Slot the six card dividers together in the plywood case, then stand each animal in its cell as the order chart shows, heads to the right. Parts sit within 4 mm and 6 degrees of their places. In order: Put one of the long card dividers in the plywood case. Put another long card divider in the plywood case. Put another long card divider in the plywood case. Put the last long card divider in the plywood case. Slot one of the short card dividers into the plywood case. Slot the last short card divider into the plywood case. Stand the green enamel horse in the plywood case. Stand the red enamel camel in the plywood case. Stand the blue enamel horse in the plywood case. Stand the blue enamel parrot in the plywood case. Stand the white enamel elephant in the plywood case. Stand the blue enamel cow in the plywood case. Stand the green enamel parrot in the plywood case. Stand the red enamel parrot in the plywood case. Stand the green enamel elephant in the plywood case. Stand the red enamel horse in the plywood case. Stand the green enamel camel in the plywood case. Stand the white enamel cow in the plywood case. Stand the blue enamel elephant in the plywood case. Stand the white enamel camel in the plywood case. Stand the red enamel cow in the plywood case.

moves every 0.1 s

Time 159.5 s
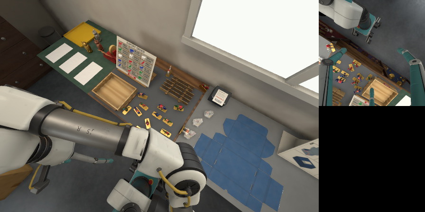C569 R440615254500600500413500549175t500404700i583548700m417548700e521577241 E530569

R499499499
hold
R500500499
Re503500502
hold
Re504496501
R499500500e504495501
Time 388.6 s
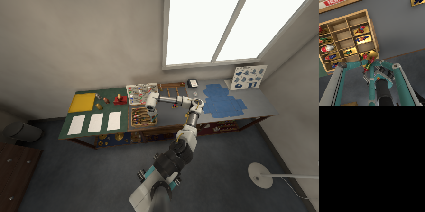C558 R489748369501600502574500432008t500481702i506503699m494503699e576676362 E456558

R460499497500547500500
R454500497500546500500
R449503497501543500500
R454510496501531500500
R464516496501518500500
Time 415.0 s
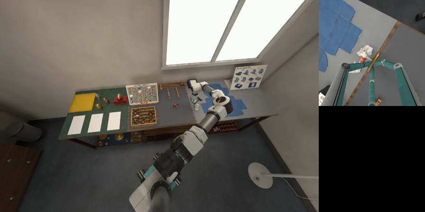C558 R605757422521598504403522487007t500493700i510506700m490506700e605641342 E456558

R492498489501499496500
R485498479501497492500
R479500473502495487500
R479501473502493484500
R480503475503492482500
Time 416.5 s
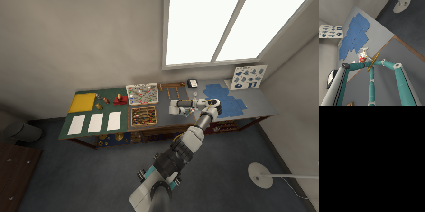C558 R590765399571562533444579474007t500493700i510506700m490506700e600661349 E456558

R489530484505495490500
R493528488503497494500
R496520493t500504499i500500499m501500500
R499513497t500507498i499499499
R499510498t500510497m501499500
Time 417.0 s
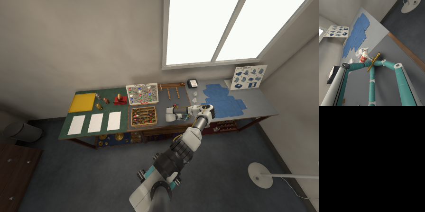C558 R587776395575553539453585475008t500493700i510508700m491507700e596676349 E456558

Rt500513495i499496499m500497500
Rt500513494i499493498m500494499
Rt500513494i499490498m500491498
hold
hold
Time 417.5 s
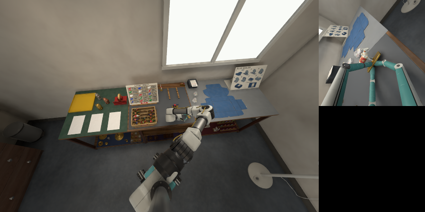C558 R587777396575553539453585475007t500495699i510508699m491508700e596677349 E456558

Rt500492500i500496500m500497500
Rt500494499i500494501m500495500
Rt500495498i500493501m500493500
Rt500494499i500494501m500496500
Rt500492500i499497500m500499500
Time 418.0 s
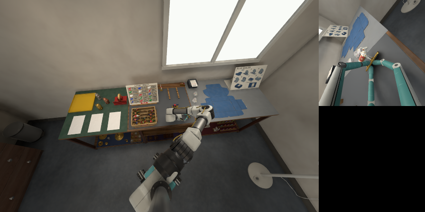C558 R587777396575553539453585475010t500486698i510502700m490502700e596677349 E456558

Rt500489501i499501498m500503499
Rt500491502i500506498m500504500
Rt500500501i500505499
Rt500505501
Rt500509500i501500501
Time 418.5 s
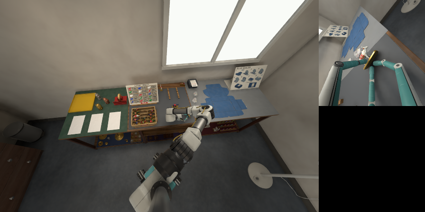C558 R587777396575553539453585475016t500478699i509506699m490505700e596677349 E456558

Rt500508500
Rt500503500
Rt500499500
hold
R498499498
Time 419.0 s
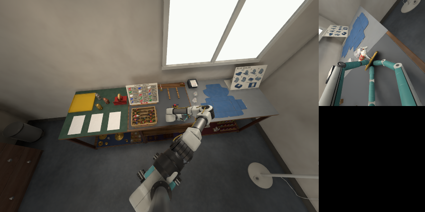C558 R587777396575553539453585475014t500482700i510506700m490506700e596677349 E456558

R496499496
R494498495
R493498495
R492498495
R492498495
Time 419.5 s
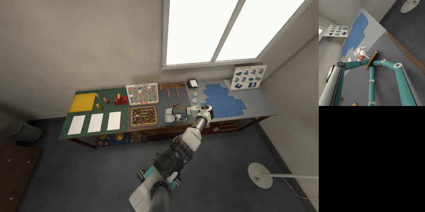C558 R585777394575553539453585475014t500482700i510506700m490506700e596679349 E456558

R490495494
R487491492
R486483492499500504500
R489475493496500508500
R494472496492500515500
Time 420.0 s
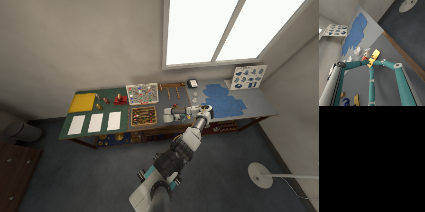C558 R580773392573557538450582474014t500482700i510506700m490506700e596676349 E456558

R499474497489500522500
R502478499486500526500
R503479500485501528500
R503480500485501529500
R503481501485501530500
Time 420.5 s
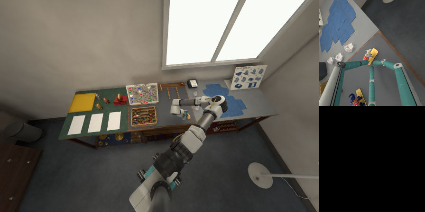C558 R578766390547585524425553460014t500482700i510506700m490506700e602642346 E456558

R504481502485501530500e508440473
R505481504486501530500
R506480505487501528500
R507480505489500525500
R505484504493500518500
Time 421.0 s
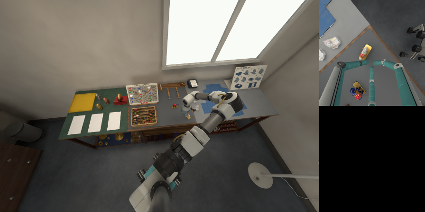C558 R578759390509600503412510454014t500482700i510506700m490506700e606623335 E456558

hold
R499496499499500504500
hold
hold
hold
hold
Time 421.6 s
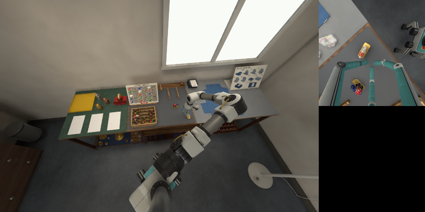C558 R577757391500600500411500454014t500482700i510506700m490506700e608622332 E456558

R509498500
R519498502500501500500
R525498503
R523499502
R516499501500501500500
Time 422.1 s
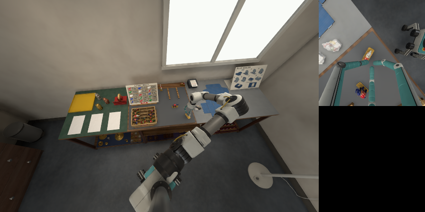C558 R585757392500600500411500455014t500482700i510506700m490506700e609622330 E456558

hold
hold
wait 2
Rt500491500i501501500m498501500
hold
Rt500491500
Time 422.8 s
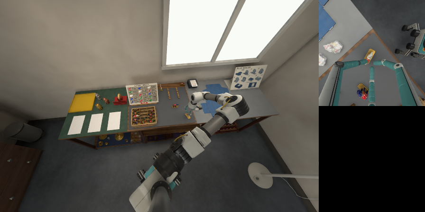C558 R586757392500600500411500455021t500475700i511506700m489506700e610622330 E456558

Rt500490500
Rt500490500
Rt500492500
hold
hold
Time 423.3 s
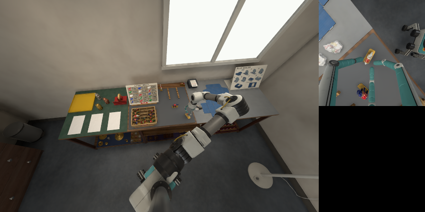C558 R586757392500600500411500455029t500462700i511506700m489507700e610622330 E456558

hold
R499511499
R500523499
R500532499
R500531499
R501523500
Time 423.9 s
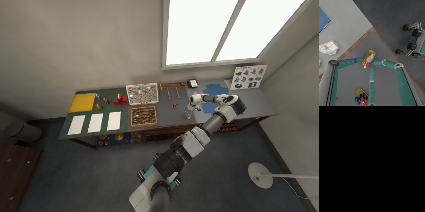C558 R586766392500600500411500455029t500462700i511506700m489507700e609628334 E456558

R503515500
hold
R502502500
hold
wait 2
Rt500504501i495497500m505497500
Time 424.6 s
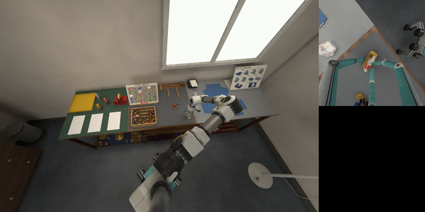C558 R587770393500600500411500455030t500462700i511507700m489507700e609631335 E456558

Rt500503502
Rt500503502m505497500
Rt500505501m506496500
Rt500507500m506496499
Rt500508500m505495499
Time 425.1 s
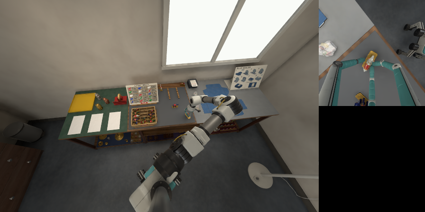C558 R587770393500600500411500455016t500470702i507503700m495503700e609631335 E456558

Rt500508500m502498499
Rt500507500m499500500
Rt500508499m498502499
Rt500508499m497502499
Rm497501499
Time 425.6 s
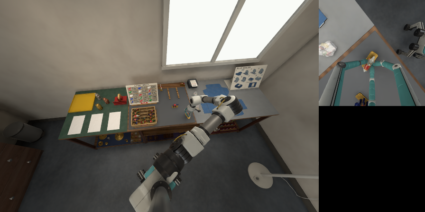C558 R587770393500600500411500455011t500479702i506505700m494504699e609631335 E456558

Ri498497499
Ri498494499m498497500
R499498498i498492498m500495500
R499493499i498490498m501493501
R499486499
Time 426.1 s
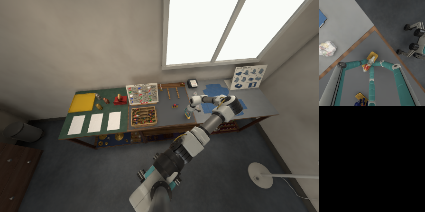C558 R587770393500600500411500455010t500479702i506503700m494503699e609630335 E456558

R500475499
R500467499
R499463499e504486487
R499466498
R499477498
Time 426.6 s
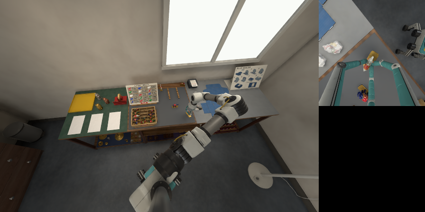C558 R587758393500600500411500455010t500478702i506501699m494502701e610623330 E456558

hold
R499496499
hold
hold
R490487501
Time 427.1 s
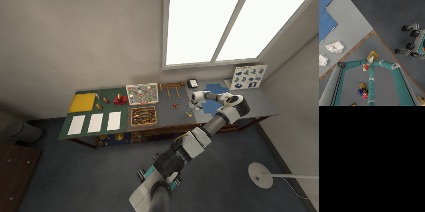C558 R587755393500600500411500455010t500478702i506501699m494502701e610622329 E456558

R477478503500498500500
R456475506501492500500
R438482509502485499500
R425490511503478499500
R421496512504472499500
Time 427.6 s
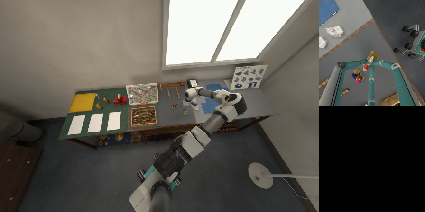C558 R568748396501600502418502442010t500477702i506501699m494502701e607621334 E456558

R420498512505469500500e492541529
R420499512505467501500
R420498512505467501500
R421498512505467502500
R421498512505467502500
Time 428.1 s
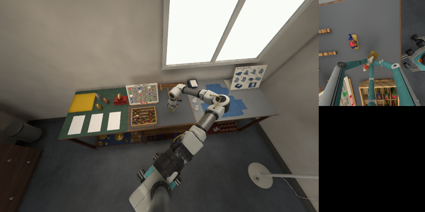C558 R534748402498600508455506411010t500477702i506501699m494502701e602644346 E456558

R421498512505467503500
R421498512505467503500
R421499513505468503500
R421500512504473503500
R425503511504478502500
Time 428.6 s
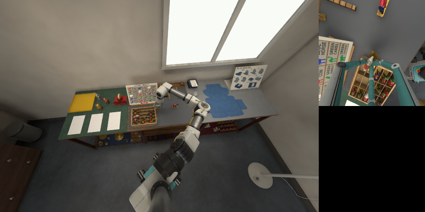C558 R499748408489599511500511401010t500477702i506501699m494502701e585679356 E456558

R440510508503486501500
R459515505502493501500
R479513502
R492506500
hold
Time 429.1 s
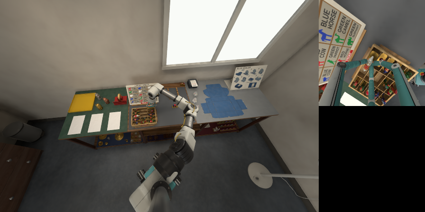C558 R482753410486598511513513402010t500477702i506501699m494502701e571689360 E456558

hold
hold
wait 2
R501499499
hold
hold
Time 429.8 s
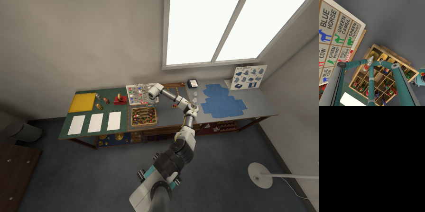C558 R482754411486598511512513402010t500477702i506501699m494502701e571689360 E456558

hold
R500509498
R500520498499500500500
R500531498
R500533499
R500528498
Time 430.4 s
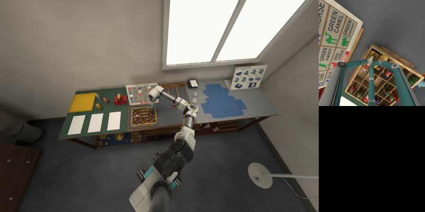C558 R482763410486598510513512401010t500477702i506501699m494502701e570692359 E456558

R500520498
R501511498
hold
hold
Ri500504500m500503498
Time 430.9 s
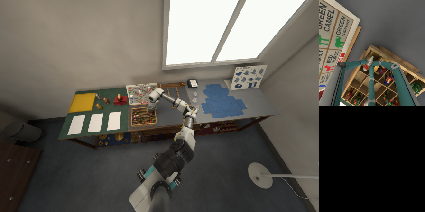C558 R482769410486598510512512402010t500478702i506501699m494502701e570694358 E456558

Ri500506500m499505499
Rt500505499i500505500
R499499498t500501500i500499500m500499501
Rt500497500i501497500m500496501
R499498496t500496500i502498500m499497501
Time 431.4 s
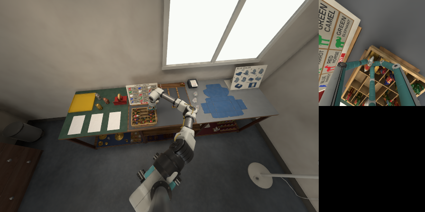C558 R482769411486598510512512402011t500479702i506503699m494504700e570694358 E456558

R499496497t500496500i502500500m498499500
R499493497t500496500i503501500m497501500
R500488497t500495499i507505500m492504500
R507480499t500494499i513509500m487508500
R517472501t500492498i515510500m485509499
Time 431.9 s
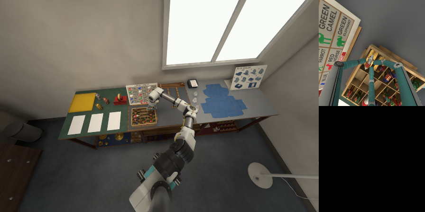C558 R483766410486598510512512402026t500472701i513506699m486507700e571693358 E456558

R537471505499501499500t500496498
R556476508498501497500t500501499
R570484510497500496500t500505500
R575491511496500495500
R576496511496500495500
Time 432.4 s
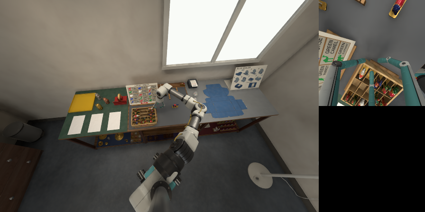C558 R506757414490599508512509401043t500471700i524513699m476513699e586680356 E456558

R576498512496501495500
R577498512496501495500
R576497512496500495500
R575497511497500495500
R572498511497500495500
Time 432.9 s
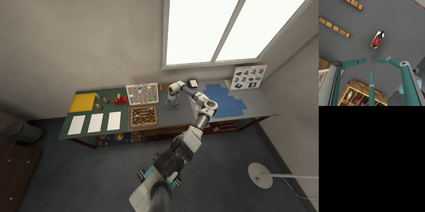C558 R539757419497600502512502401043t500472700i524513699m476513699e597663351 E456558

R561498509
R547498506
R528498503
hold
hold
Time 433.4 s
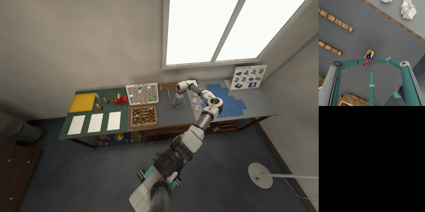C558 R558757423500600500512500401043t500472700i524513699m476513699e600653349 E456558

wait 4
R499498498
hold
hold
hold
Rt500492500i495498501m505498501
R500499498
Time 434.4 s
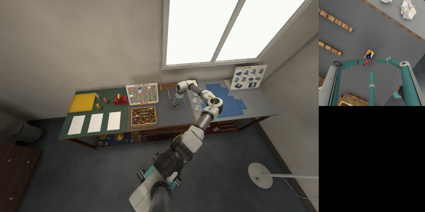C558 R558757422500600500512500401043t500470700i524513700m476513699e600653349 E456558

Rt500492500i495497501m505498501
Rt500492500i494496500m506497500
Rt500492500i493496500m506496500
R500498498t500492499i493496499m507496499
Rt500495499
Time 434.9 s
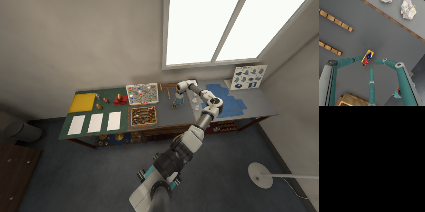C558 R558757422500600500512500401037t500456700i513508700m486508700e600653349 E456558

Rt500497500
hold
hold
R500510498500501500500
R500521498
R500529498
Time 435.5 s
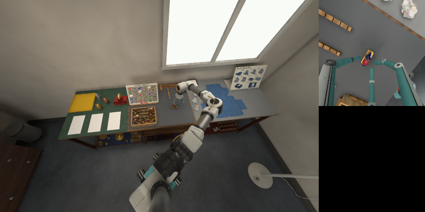C558 R558760422500600500511500401036t500453700i512507700m488507699e600656349 E456558

R500528499
R499521500
R499513502
R499506502
hold
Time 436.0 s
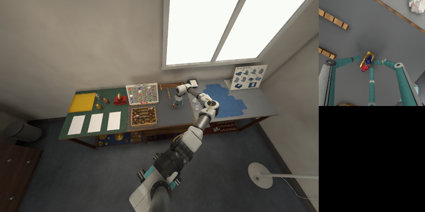C558 R557769423500600500511500401036t500453700i512507700m488507699e598663350 E456558

hold
hold
Rt500511500i494497500m506497500
Rt500505502
Rt500505502m505497500
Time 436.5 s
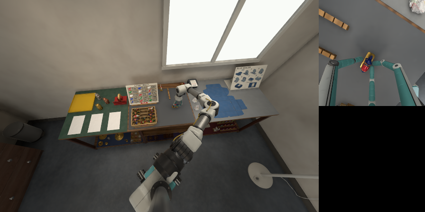C558 R557770423500600500511500401024t500460701i507504700m493504699e598664350 E456558

Rt500505502
Rt500508500
Rt500509500
Rt500509500
Rt500508500
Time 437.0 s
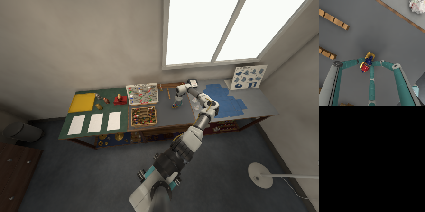C558 R557769423500600500511500401017t500470702i506504700m494504700e598664350 E456558

Rt500509499m501499500
Rt500509499i499499500m502498500
Ri499497499m502496499
Ri498495499m503493499
Rt500506499i498494498m503491498
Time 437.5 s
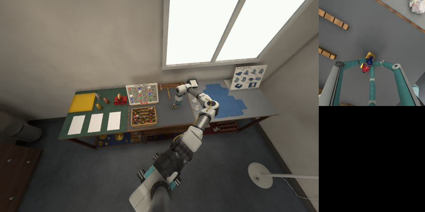C558 R557769423500600500511500401016t500472702i506504700m494505700e598663350 E456558

R500498498i497493498m504489497
R500493498
R500486498
R500474499
R500466499
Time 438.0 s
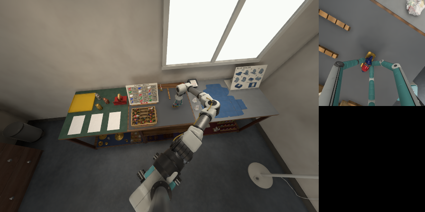C558 R558765423500600500511500401015t500470703i506502699m494503700e599661349 E456558

R500462499
R500466498
R500477498
hold
R500495499
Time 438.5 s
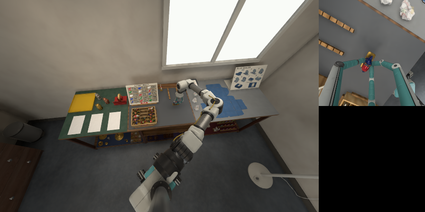C558 R557755423500600500511500401015t500470703i506502699m494503700e600654349 E456558

R500497499
hold
R499497498
R492488497
R482479495
R463477492
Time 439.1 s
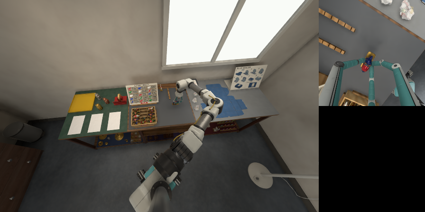C558 R555752423500600500511500401015t500470703i506502699m494503700e600653349 E456558

R445481488501500500500
R433489486501500501500
R428494486502500501500
R427497486502500501500
R427498485502500501500
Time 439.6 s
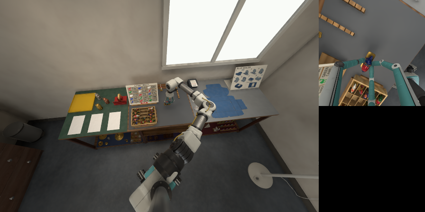C558 R528747418499600502511502401015t500470703i506502699m494502700e592670353 E456558

R426498485503500502500
R426498485
R427498485503499502500
R427498485502499502500
R427498485502499502500
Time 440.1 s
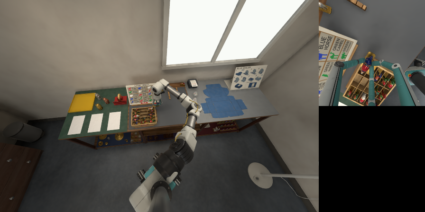C558 R497747412497600505512505401015t500470703i506502699m494502700e573686360 E456558

R427498485502500502500
R429501486
R433504487502500501500
R448511489
R465515492
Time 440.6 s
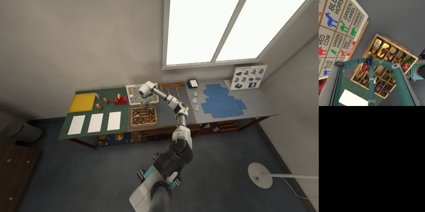C558 R468749407495600507512507401015t500470703i506502699m494502700e551693364 E456558

R483513495501500501500
hold
hold
hold
hold
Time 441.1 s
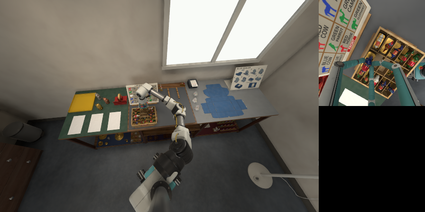C558 R463753406494600507512508401015t500470703i506502699m494502700e548695364 E456558

hold
hold
R501498499
hold
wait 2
R500510499499500500500
